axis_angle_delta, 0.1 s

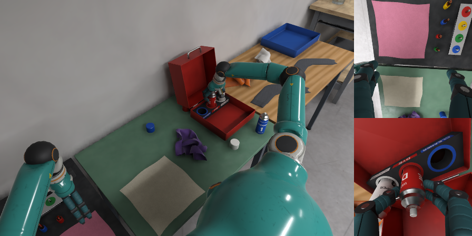R 575 -490 97, 30 -12 -95, 43 90 3, 40, tips 0 -31 145, 12 27 146, -12 26 147. L 449 336 238, -1 -1 -100, 100 0 -1, 126, tips 0 75 145, 12 -74 147, -12 -74 147. Base. Camera -44 335 948, 53 -48 -70, -69 -72 -2

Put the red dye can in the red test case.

right position: 0.0 0.0 0.0; rotation: 0.76 -0.59 -0.28 0.1; gripper: 4.7; thumb: 0.0 -0.4 0.0; index: 0.0 0.4 0.0; middle: 0.0 0.4 0.0
left position: 0.0 0.0 0.0
base: 0.0 0.0 0.0
